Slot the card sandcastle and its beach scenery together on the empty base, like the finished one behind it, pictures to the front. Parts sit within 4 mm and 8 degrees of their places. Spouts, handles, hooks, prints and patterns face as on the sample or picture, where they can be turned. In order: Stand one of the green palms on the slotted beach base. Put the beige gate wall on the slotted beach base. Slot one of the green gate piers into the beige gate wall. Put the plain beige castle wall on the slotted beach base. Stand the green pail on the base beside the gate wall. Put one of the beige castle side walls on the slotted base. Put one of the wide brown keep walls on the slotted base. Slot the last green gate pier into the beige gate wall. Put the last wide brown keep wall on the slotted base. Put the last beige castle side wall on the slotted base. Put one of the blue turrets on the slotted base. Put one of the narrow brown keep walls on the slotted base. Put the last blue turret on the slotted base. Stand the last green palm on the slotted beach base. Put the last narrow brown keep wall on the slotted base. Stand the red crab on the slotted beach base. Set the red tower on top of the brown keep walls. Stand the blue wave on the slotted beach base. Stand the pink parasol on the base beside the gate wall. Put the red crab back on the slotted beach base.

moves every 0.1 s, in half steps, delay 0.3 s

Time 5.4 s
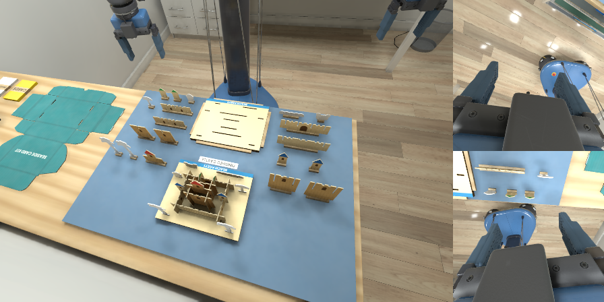C557 R422601409500600500400500501094e434566485 L616601409500600500400500501094e574558475

hold
B501500499
B504501498
R500500500 B508502495
B513503492
B517504490
B520505489
B523505486
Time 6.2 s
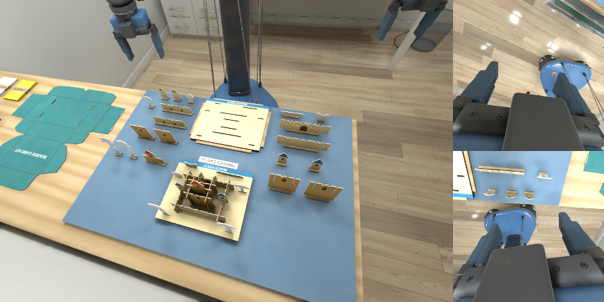C557 R421600408500600500400500502094e434566482 L615601406500600500400500502094e574558471

B526506484
B529507483
B531507482
B532507481
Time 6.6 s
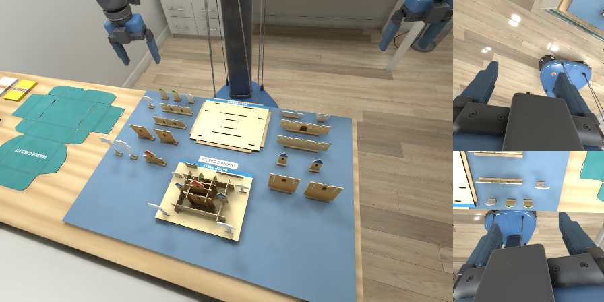C557 R418601401500600500400500506094e434566475 L612601391500600500400500506094e573558457

B533507480
B534507480
B534507480
B534508480
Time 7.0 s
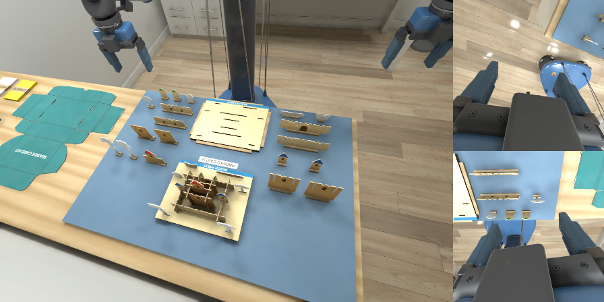C557 R413601392500600500401500512094e433566464 L606601371500600500401500512094e571558438

B533508480
B531507481
B529506482
B527506484
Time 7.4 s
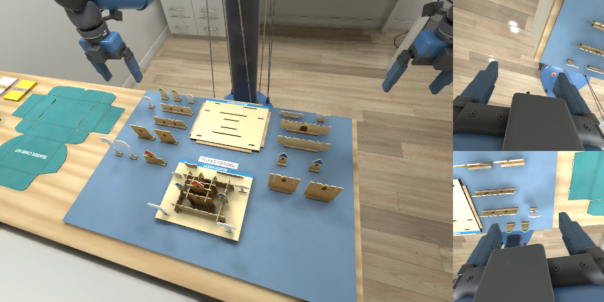C557 R407601382500600500402500518094e432566453 L598601348500600500402500518094e568558418

B524505486
B521505487
B518504489
B514503491
